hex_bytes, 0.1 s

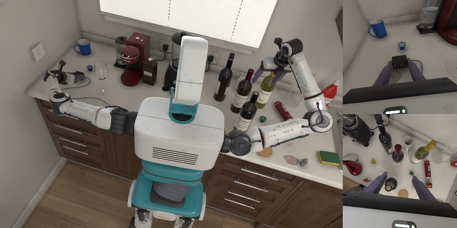R 515 774 953, -1 94 34, 100 0 2, 90. L -495 1083 1261, 25 57 78, 95 -1 -31, 53. Base. Camera 1114, 6 74 67, 100 -8 0

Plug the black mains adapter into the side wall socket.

8008008008008008004BF8157FE7EC800800800A8B800800800
